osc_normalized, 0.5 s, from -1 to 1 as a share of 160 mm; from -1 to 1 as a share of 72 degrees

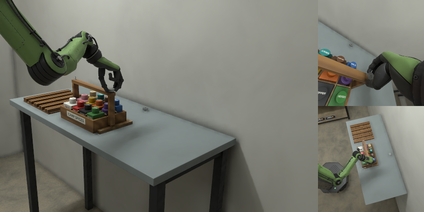R 463 -442 179, -8 -13 -99, 67 -74 4, 20, tips 14 28 124, 24 62 125, 6 64 125, -10 41 58. Base. Camera -808 -908 557, 93 19 -32, 21 -98 4

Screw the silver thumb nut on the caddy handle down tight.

[-0.013, -0.014, 0.003, 0.147, -0.124, -0.599, 0.90, -0.001, -0.014, 0.009, 0.001, 0.002, 0.003, 0.000, 0.000, 0.000, 0.000, 0.003, -0.007, 0.000, 0.000, 0.000]
